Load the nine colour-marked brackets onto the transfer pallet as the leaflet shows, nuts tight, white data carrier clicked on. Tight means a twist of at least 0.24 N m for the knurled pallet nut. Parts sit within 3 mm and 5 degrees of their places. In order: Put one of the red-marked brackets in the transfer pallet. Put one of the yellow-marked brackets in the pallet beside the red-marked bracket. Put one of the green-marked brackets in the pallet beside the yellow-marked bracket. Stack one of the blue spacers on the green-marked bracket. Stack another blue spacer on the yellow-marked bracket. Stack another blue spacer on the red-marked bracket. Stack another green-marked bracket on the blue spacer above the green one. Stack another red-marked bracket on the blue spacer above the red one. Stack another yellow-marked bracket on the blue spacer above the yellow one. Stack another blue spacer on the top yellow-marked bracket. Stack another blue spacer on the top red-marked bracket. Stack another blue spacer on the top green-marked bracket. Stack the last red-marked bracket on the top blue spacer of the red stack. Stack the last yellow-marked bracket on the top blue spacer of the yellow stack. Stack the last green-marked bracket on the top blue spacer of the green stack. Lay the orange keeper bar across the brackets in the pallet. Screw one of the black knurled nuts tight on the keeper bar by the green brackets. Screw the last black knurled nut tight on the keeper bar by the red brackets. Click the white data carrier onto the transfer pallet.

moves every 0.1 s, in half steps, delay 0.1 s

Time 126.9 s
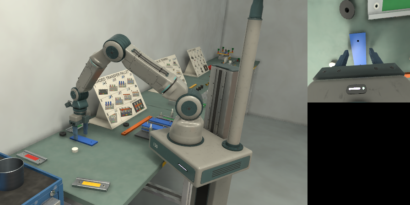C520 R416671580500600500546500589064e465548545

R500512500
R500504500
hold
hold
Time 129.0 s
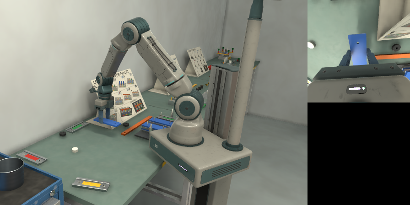C520 R446654598500600500546500589047e484529554

R598494561
R598492561
R597494562
R598494561
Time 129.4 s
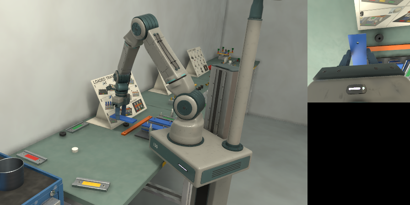C520 R469652612500600500546500589047e496524565

R598494561
R598492561
R598492561
R598494561
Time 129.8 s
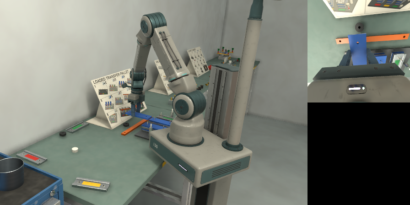C520 R489651624500600500546500589047e505523573

R597494562
R599494563
R600496561
R596498560500502500500
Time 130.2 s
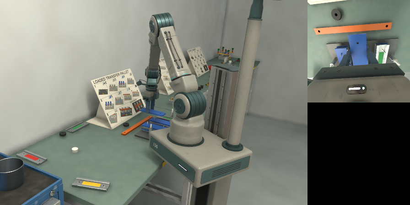C520 R507650635500600500546500589047e512523579

R590506555
R577516550
R555524534
R531526519
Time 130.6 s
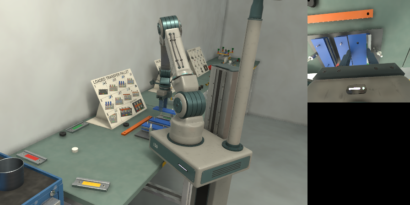C520 R527652647500600500547500589047e522527590

R512518507
hold
hold
hold
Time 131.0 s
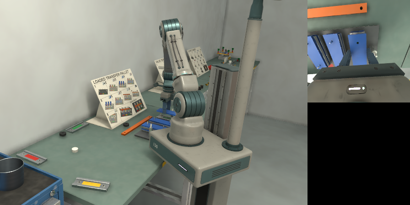C520 R529655649500600500547500588047e522529592

R497500501
R496506500497498501500
R496510500
R499512502
R499510502
